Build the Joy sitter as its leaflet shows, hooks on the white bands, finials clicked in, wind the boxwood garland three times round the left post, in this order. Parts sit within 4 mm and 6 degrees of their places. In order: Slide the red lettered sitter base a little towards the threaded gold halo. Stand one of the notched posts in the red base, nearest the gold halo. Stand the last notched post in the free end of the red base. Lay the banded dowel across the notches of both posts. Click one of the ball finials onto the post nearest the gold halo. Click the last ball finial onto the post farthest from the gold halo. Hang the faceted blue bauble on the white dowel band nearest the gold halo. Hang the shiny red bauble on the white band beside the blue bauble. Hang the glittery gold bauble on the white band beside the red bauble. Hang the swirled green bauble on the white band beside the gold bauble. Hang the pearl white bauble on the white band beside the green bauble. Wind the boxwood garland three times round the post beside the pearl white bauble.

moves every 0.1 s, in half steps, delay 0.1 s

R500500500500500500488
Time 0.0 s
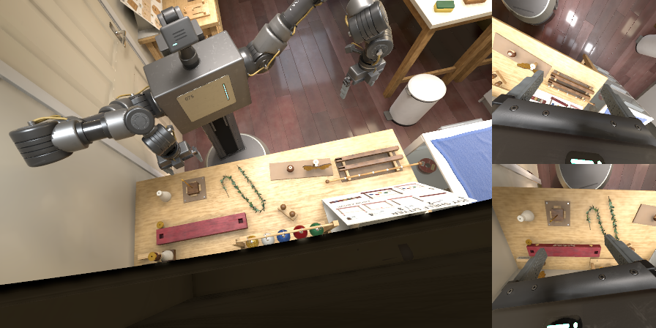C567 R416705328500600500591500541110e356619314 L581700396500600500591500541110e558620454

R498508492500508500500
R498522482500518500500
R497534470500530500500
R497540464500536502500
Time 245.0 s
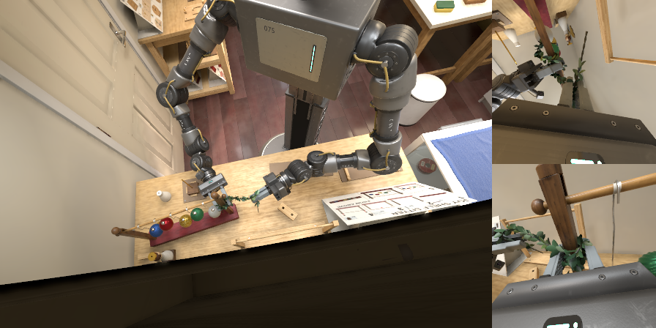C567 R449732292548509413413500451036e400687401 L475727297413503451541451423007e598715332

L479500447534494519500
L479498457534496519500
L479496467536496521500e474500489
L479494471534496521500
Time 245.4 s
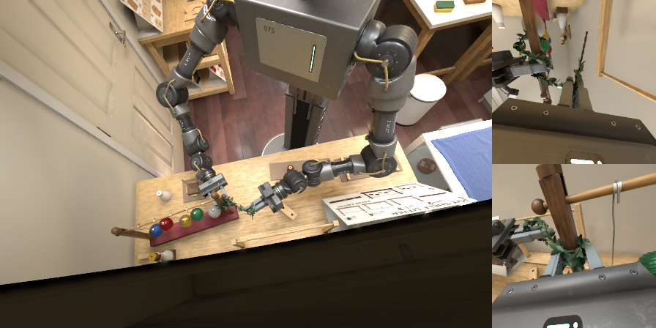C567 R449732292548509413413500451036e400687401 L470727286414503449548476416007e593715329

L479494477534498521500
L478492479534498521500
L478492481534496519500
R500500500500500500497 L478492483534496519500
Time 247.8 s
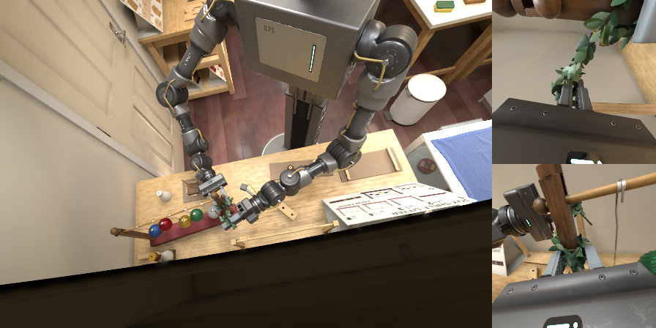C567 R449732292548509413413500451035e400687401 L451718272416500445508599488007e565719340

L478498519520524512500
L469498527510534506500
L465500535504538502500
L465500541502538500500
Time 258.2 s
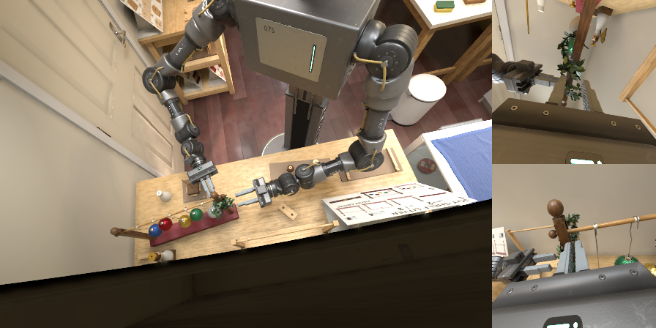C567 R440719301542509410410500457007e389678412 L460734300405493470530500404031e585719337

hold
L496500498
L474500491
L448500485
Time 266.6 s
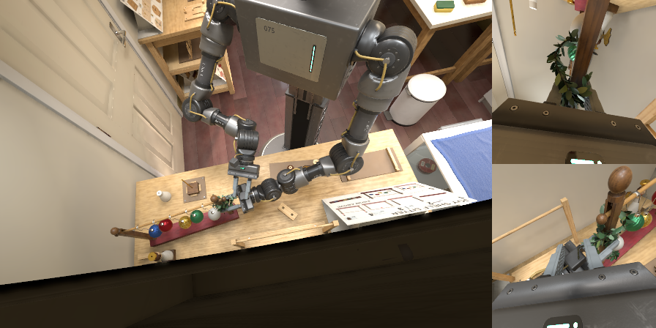C567 R467720300482550415402500521036e422700391 L442734295405493470530500405033e566717333

R471470549490476500500e408474576
R447478537484476500500e392460593
R429482532482476500500
R415484528480474500500
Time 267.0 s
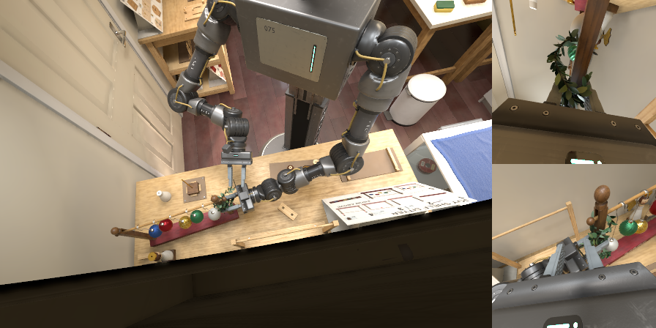C567 R462713310494545411400500506036e406694402 L442734295405493470530500405033e566717333

R405488524480476500500 L502500502
R401492522480480498500 L502500504
R398494518482486498500 L502500504
R396494512486492500500e462448563
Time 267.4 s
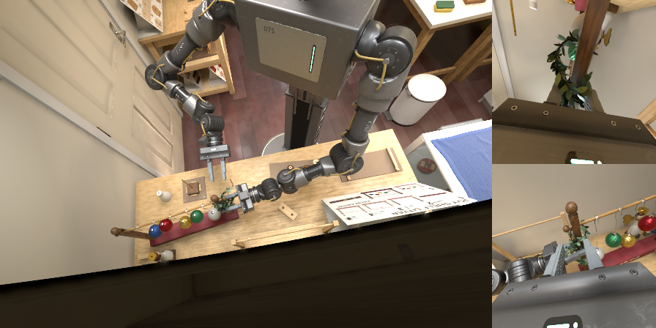C567 R444711315509532406400500491036e387679421 L442734295405493470530500405033e566717333

R392496507486498500500e471456551
R394498505488500498500
R402502506488500498500
R416498506490500500500
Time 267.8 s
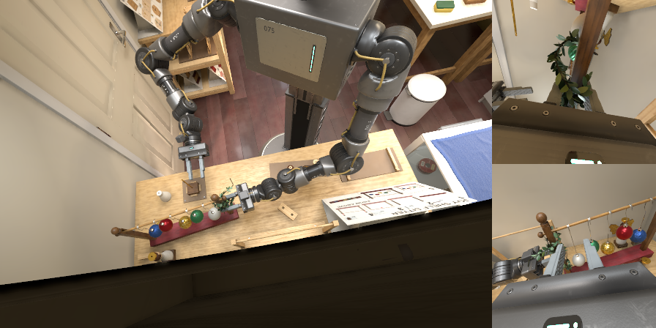C567 R422710317512522403401500488036e381671433 L442734295405493470530500405033e566717334

R448500505494500500500
R476498501
hold
hold
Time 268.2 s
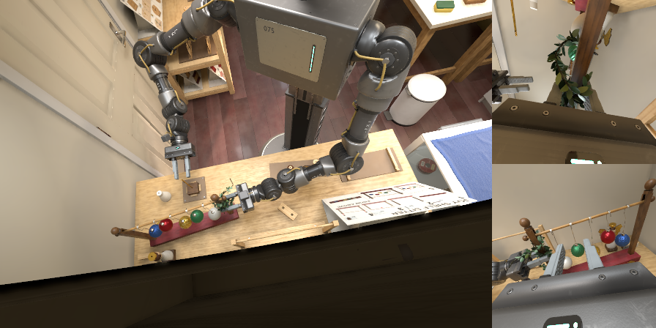C567 R410710318513518402401500487036e380668437 L442734295405493470530499405033e567717334

L500500500502500502497
L500500502
hold
hold
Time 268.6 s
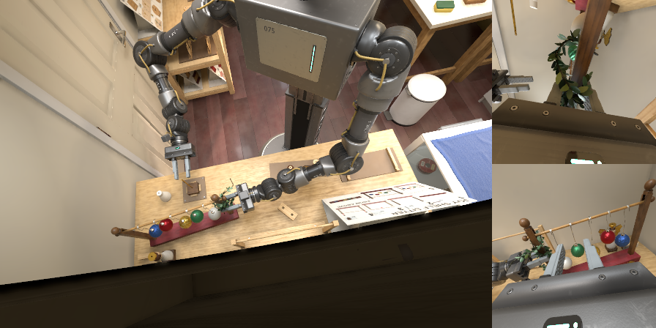C567 R411710318512518402401500487036e380668437 L442734295405493470530500405033e566717334

L500500500500502500523
hold
hold
hold
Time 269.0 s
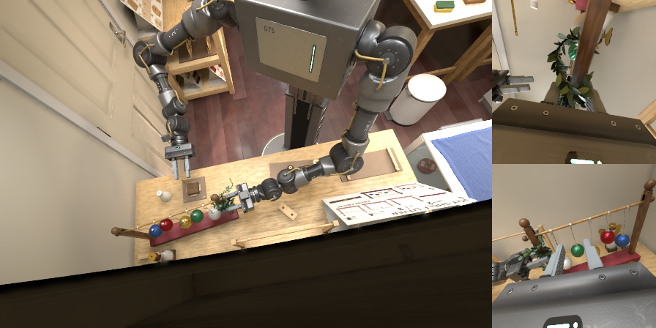C567 R411710318512518402401500487036e380668437 L442734295405493471529500404046e566717334

hold
hold
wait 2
L502500500
L520500506
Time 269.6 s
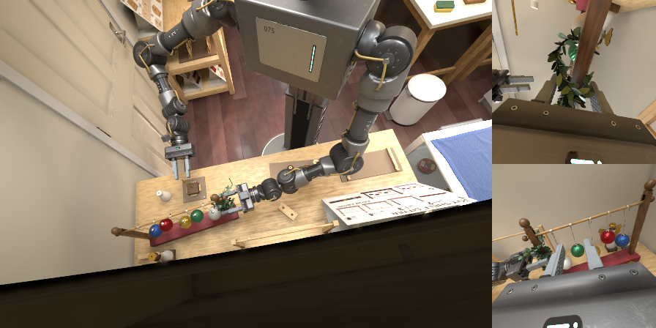C567 R411710318512518402401500487036e380668437 L442734295405493471529500404056e566717334

L548502515
L572504522
L581504526
L581498528502498498500
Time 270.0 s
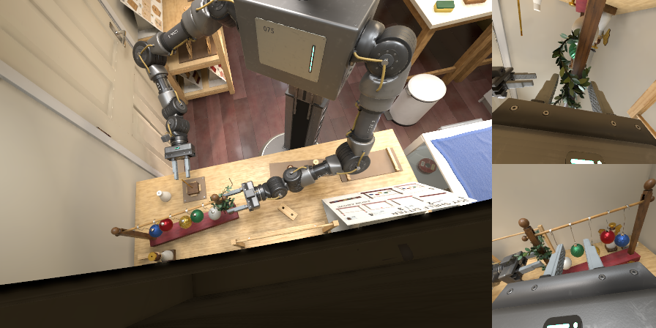C567 R410710318512518402401500487036e380668437 L450734298405493471529500404056e575719335

L579492528502496494500
L573482530502494492500
L571476530502492490500
L565474528504492490500
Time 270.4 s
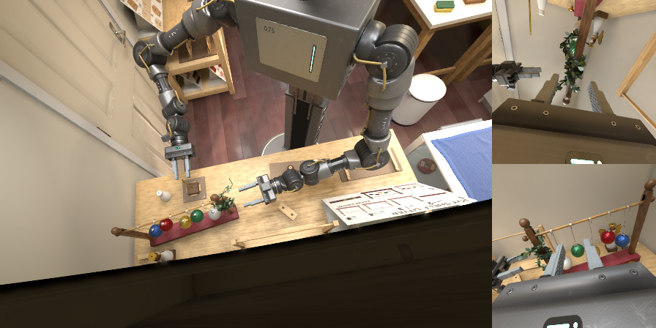C567 R411710318512518402401500487036e380668437 L466733303405497468532500405056e592719339

L555476523504494492500
L536482515502496494500
L516492506
hold
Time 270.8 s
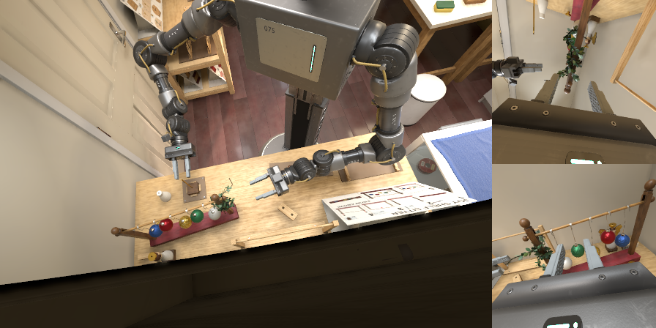C567 R411710318512518402401500487036e380668437 L478728308407504464536500407056e604718342

hold
hold
hold
hold
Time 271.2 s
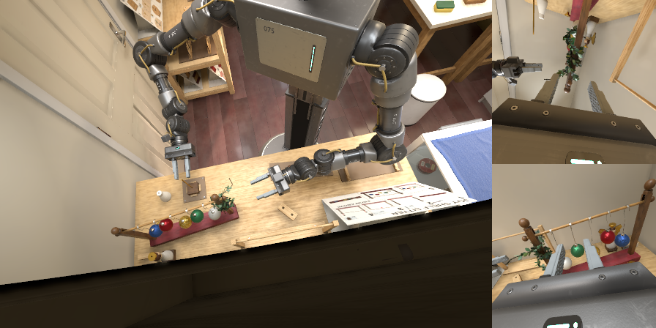C567 R411710318512518402401500487036e380668437 L478728308407504464536500407056e605718342

hold
hold
hold
hold
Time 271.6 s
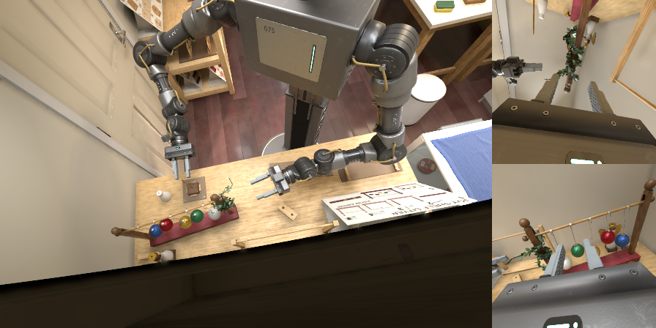C567 R411710318512518402401500487036e380668437 L478728308407504464536500407056e605718342

hold
hold
hold
hold
